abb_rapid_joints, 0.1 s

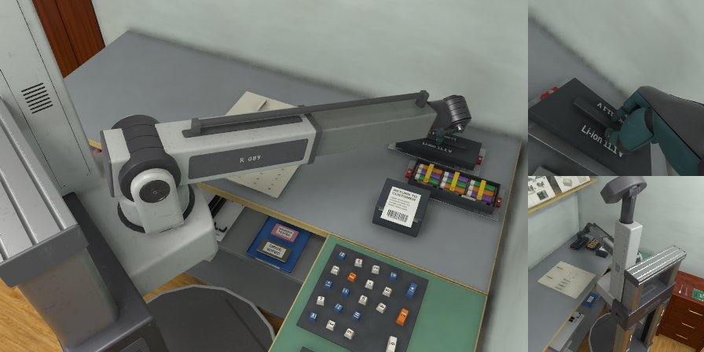R joints 15 79 299 32 -51 -53, 894 -127 53, 5 2 -100, 91 42 5, 0, tips 17 34 122, 17 65 123, 7 32 70, -8 28 66, -17 31 57. Torso joints 692. Base. Camera -142 -660 1030, 40 55 -73, 80 -60 -2
MoveAbsJ [14.5,79.3,299.4,31.7,-51.1,-53.4], vmax, fine, tool0;
g_MoveTo 0.0;
Set_thumb [16.7,33.9,121.7];
Set_index [16.7,64.5,122.7];
Set_middle [6.7,32.4,69.7];
Set_ring [-7.7,28.1,65.5];
Set_little [-16.6,30.6,57.0];
Set_torso [691.8];
Set_base [0.0,0.0,0.0];

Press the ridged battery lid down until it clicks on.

MoveAbsJ [14.5,79.2,299.8,31.7,-51.0,-53.4], vmax, fine, tool0;
g_MoveTo 4.8;
Set_thumb [15.9,28.8,121.6];
Set_index [16.7,68.6,122.7];
Set_middle [6.6,32.5,70.0];
Set_ring [-7.8,28.3,64.1];
Set_little [-15.9,30.7,57.8];
